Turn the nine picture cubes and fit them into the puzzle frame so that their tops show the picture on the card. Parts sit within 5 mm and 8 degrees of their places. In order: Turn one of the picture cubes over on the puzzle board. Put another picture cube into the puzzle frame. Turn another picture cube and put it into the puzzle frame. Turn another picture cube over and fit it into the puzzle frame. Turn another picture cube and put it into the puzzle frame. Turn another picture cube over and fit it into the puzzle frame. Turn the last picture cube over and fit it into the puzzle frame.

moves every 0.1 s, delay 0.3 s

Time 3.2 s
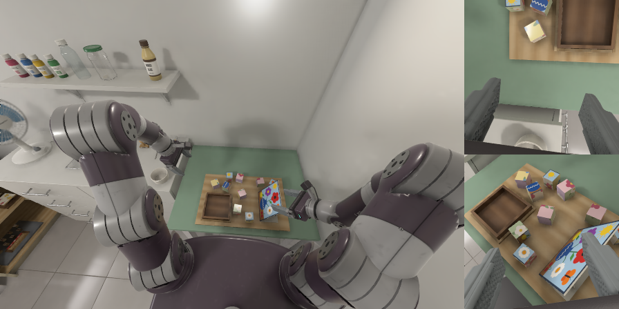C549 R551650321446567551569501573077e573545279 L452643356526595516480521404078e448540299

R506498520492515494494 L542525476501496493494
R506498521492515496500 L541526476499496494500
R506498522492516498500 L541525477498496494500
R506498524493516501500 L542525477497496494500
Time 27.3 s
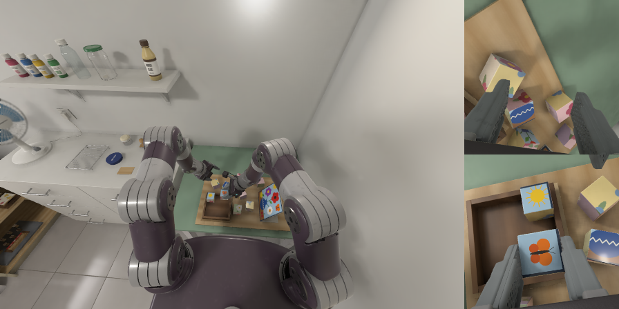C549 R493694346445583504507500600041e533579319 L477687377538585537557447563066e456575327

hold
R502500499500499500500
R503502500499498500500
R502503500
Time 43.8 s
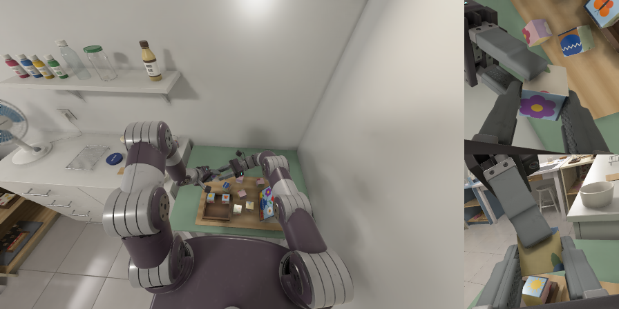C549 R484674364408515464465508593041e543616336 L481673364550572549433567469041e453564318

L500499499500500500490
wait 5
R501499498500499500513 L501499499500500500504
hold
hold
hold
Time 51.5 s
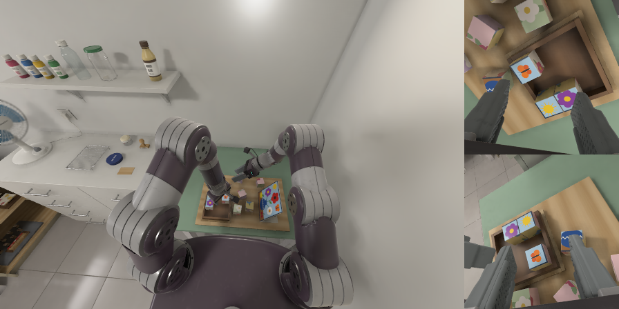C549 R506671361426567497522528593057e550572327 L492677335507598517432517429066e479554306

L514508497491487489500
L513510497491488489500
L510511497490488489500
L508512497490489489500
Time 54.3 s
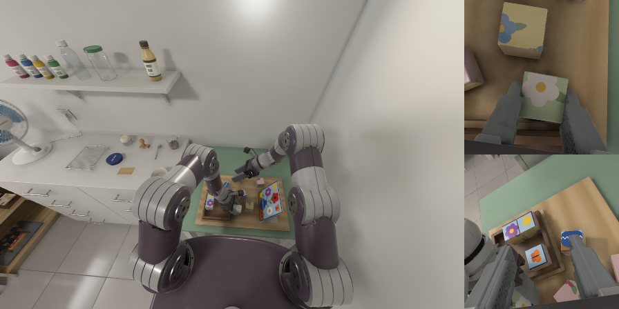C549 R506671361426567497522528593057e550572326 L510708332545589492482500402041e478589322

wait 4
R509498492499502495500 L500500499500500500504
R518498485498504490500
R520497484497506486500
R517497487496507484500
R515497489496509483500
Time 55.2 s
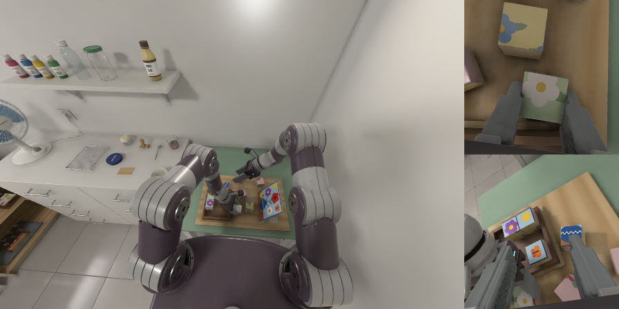C549 R509671359429570498525528593057e551571325 L510708332545589492482500402041e478589322

R516498489495510484500
R519498489495510485500
R523497491494511487500
R527495496492513491500
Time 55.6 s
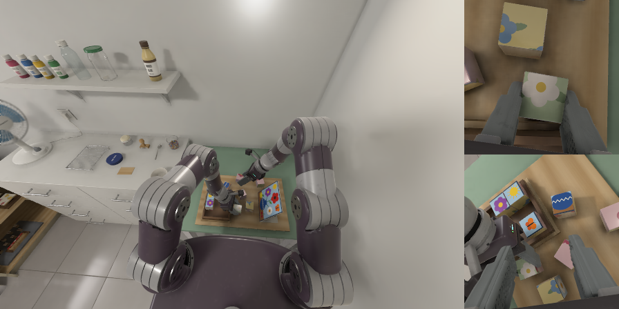C549 R516670354446584501542525587057e550561319 L510708332545589492482500402041e478589322

R529495501491514496500 L500497499
R527496506490513502500 L500484499
R523496509489511508500 L501468500500499500500
R519496509489509511500 L503459503499494501500
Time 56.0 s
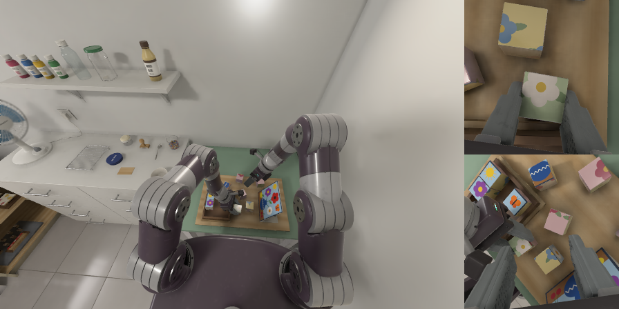C549 R526668352459591501560526576057e550556315 L510708332545589492482500402041e478589322

R516496509489508513500 L506459507497488501500
R514497509490507514500 L510466513497484499500
R512497509490506515500 L513473518498481498500
R511498509490505515500 L515479520500481496500
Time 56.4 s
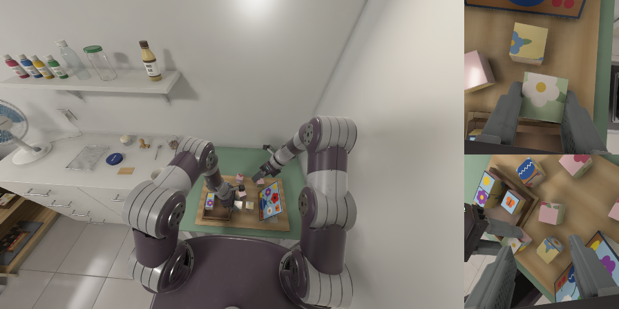C549 R535667356449586493566544560057e559560318 L511695333544589494489499401041e478579319

R511498508490504515500 L515483521503482494500
R511498508490504516500 L514486520505483491500
R510498508491504516500 L514487519506484489500
R506501508492503513500 L513489517507485488500
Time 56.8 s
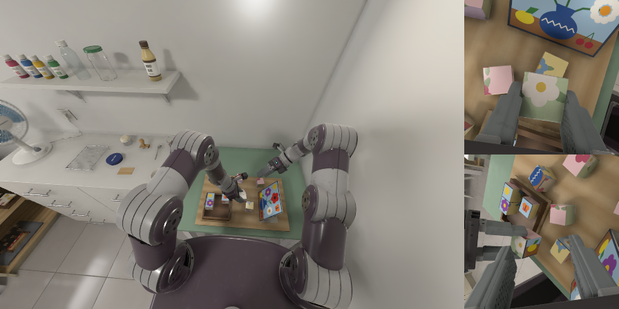C549 R541666360431571486559566546057e568570323 L516685340548588505515497401041e478569315

R503504508493502510500 L511490516507486487500
R500503505496501506500 L510490515508487487500
L510490514508488486500
L509491513508489485500e501513499
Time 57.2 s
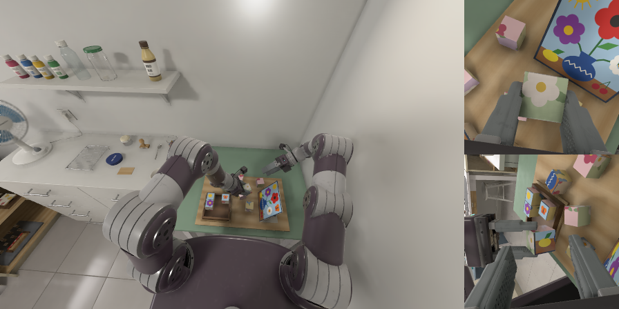C549 R544666363418554481546582534057e576583328 L522680348558578524537501407041e477571310

L509491514508489485500
L511490516507491487500
R499500500 L512490516506494490500
Re499502501 L507493510503497494500e501508499
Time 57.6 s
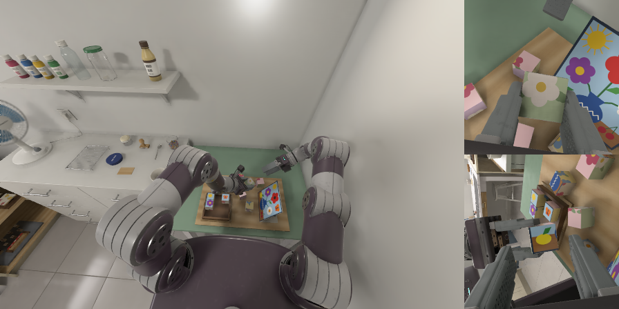C549 R545667365416551480543584531057e577588330 L527677355566562542553501415041e477575307

hold
hold
hold
L500499499
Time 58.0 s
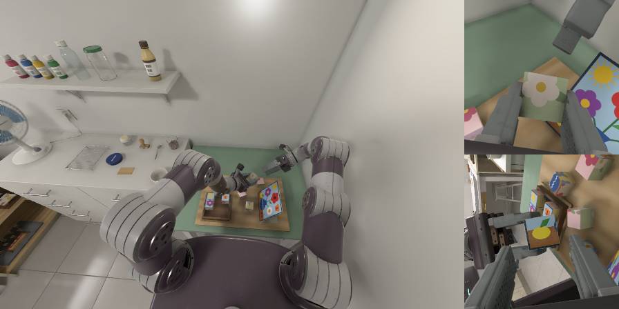C549 R544667365416551480543584531057e577589329 L531674361569551551559499419041e478580307

hold
R495502498
R486507497
R479512496
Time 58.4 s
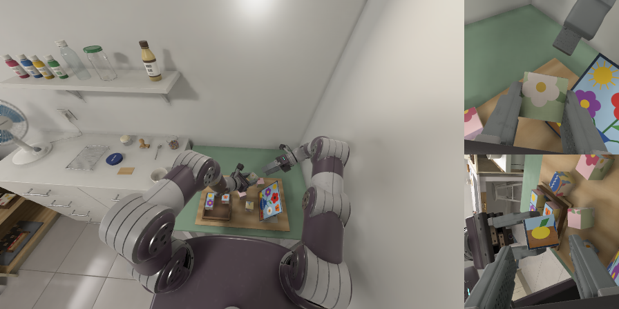C549 R545667365416551480543584531057e577589329 L531674361569551551559499419041e478580307

R475513495
R477512494500500500500
R483509495
R490505496
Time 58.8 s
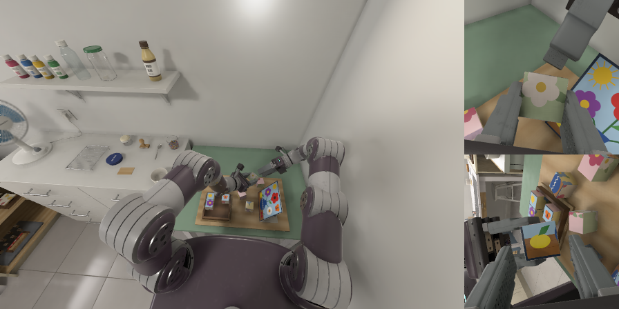C549 R538671364416551480543584531057e575589331 L531674361569551551559500419041e478580307

R495502498500500500500
hold
hold
R500499499500500500460
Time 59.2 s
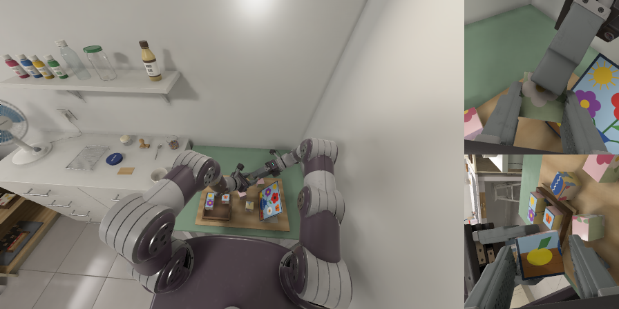C549 R532674362416550480543585531057e571591332 L531674361569551551559499419041e478580307

R499499499500500500460
R500499499501500500460
R499499499
hold
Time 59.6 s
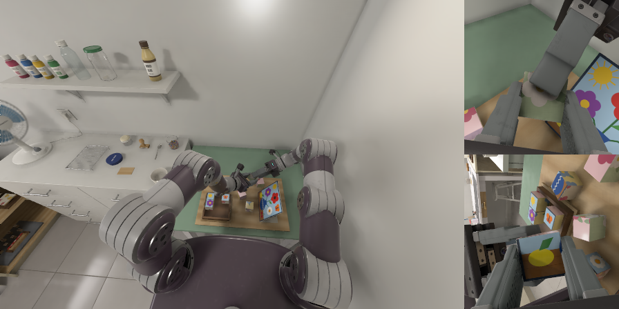C549 R532675362416550480543585531041e571591332 L531674361570551551559499419041e478580307

hold
R500500499500500500504 L499499499500500500513
hold
R500499499
hold
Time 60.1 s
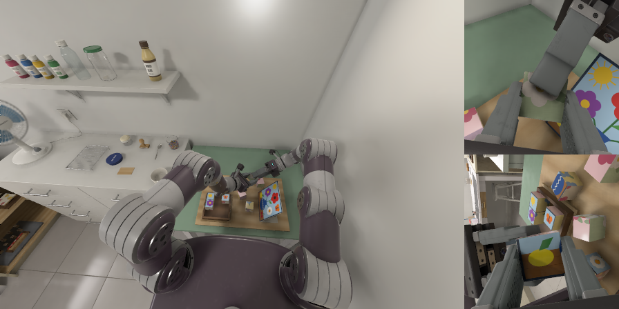C549 R532674362416550480543585531041e571591332 L531674361569551551559500419041e478580307

L493495495
R499499499 L482487487e486489487
R493497496501500498500 L469482481499500501512
R484493490501501496500 L457482478497500504500
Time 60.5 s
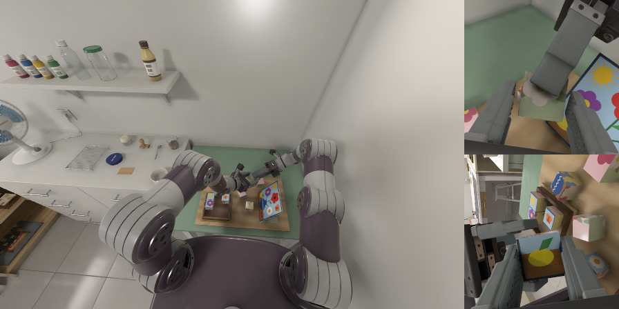C549 R532675362416550480543585531041e571591332 L530674360569551551559500419054e478580307

R476493486502503492500 L451485481495500508500
R474497485503504487500 L449491485492500513500
R475501485504505484500e484479495 L448494487490499517500e482465497
R478502487505506483500e471466487 L447495488489499518500e484465501
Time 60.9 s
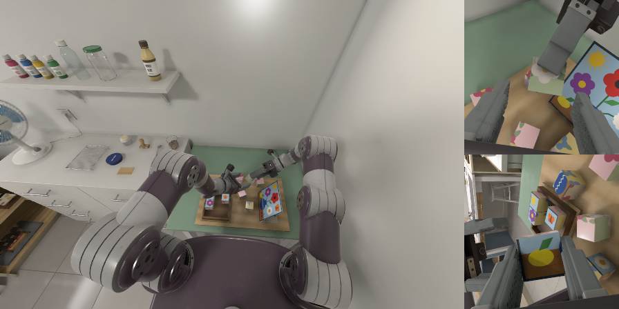C549 R528673360417553481546583532041e569587331 L516667353567555550559500420066e470572300

R479502487505507482500e483479491 L446496488490499518500e485469498
R479501486505507482500 L444495488491498518500
R478501485506507482500 L442495487492498519500
R478501486506507482500 L440494486493497519500
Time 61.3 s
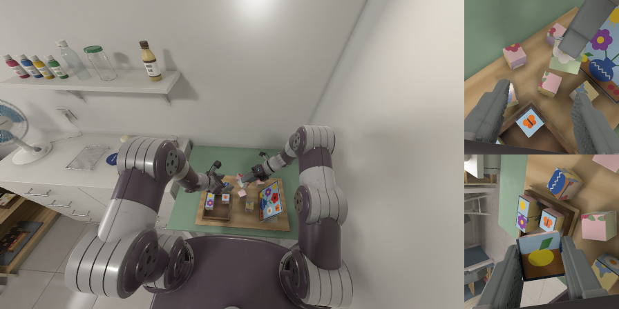C549 R518675354430571492566568532041e558574327 L495665348552575541560503420066e462559297

R477503486506508484500 L440495486494497519500
R475503485506509484500 L440495487495497519500
R474503483506509484500 L440495487496497518500
R472503482506509485500 L440494487497497517500
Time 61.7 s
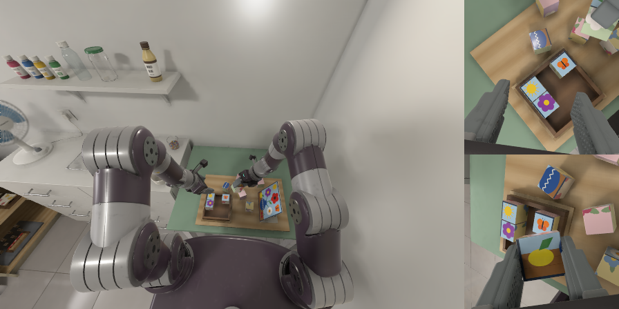C549 R509676349451587505584546529041e544563319 L471662343530589534561510421066e456549294

R473503482506509487500 L449495488498498513500
R475503484505508490500e470504476 L465496491499499508500
R478503485503507492500e476508477 L477498494499499505500
R477504484503508493500 L483498496
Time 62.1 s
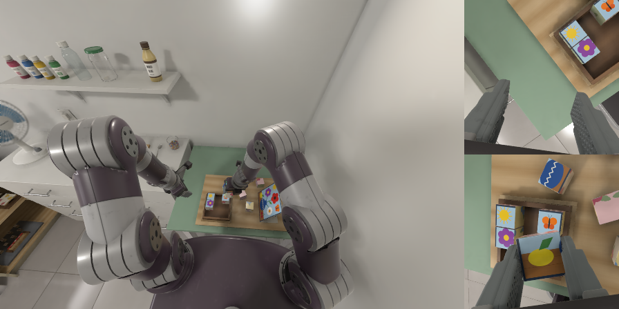C549 R498678343473594518595523521041e528559309 L446660338508595530560520422066e451543292

R469506479504510492500 L490499497
R462510475505512492500
R463520475505512494500
R469528480504511496500
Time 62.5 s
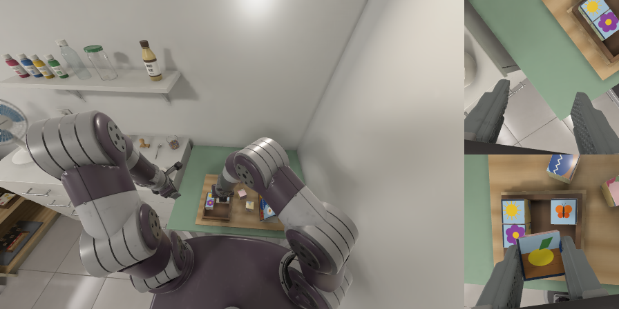C549 R488679337488596527599510511041e518561298 L436659336503596530560522423066e447540291

R482530488502507498500
R494525496501503500500
R500514499
hold
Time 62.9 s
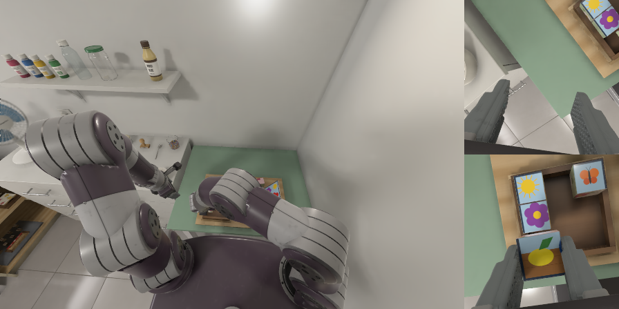C549 R474688328502594534600500494041e506574288 L436659336502596530560522423066e447540291

hold
hold
R501500500
hold
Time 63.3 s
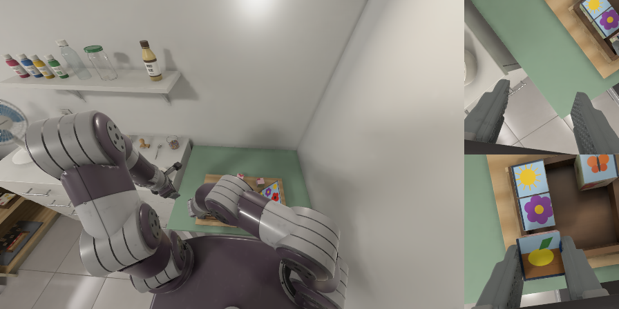C549 R473694327502594534600500493041e502580288 L436659336502596529560522423066e447540291

L502499499
R501499499
hold
hold
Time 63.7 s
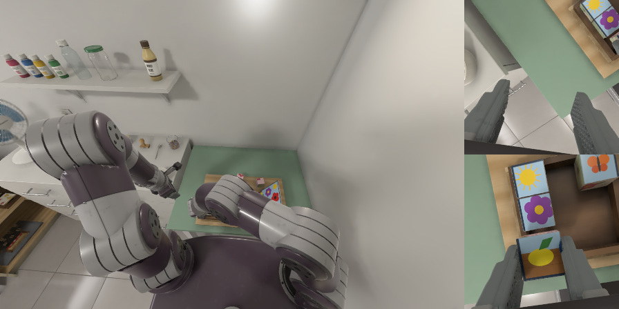C549 R473694328502594534600500493041e502580288 L436659336502596529560522423066e447540291

R501500499
R501507500500499499500
R501514501499498499500
R501514503
R501510504
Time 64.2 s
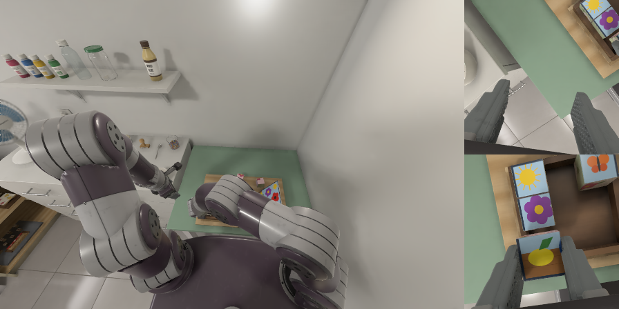C549 R473694327502594534600500493041e502580288 L436659336502596529560522423066e447540291

R501509503501500500500
R501511500
R499511499
R499511499
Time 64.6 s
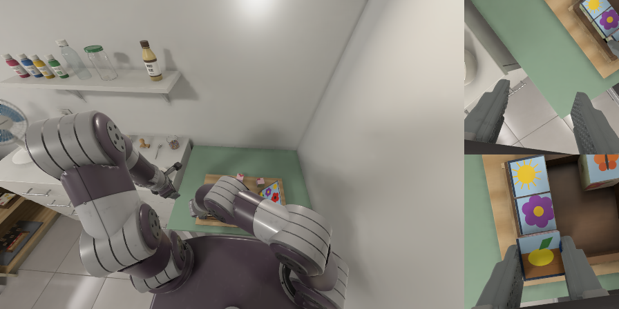C549 R473700329503594533600499495041e501585290 L436659336502596529560522423066e447540291

R499508498
R500506497
hold
hold
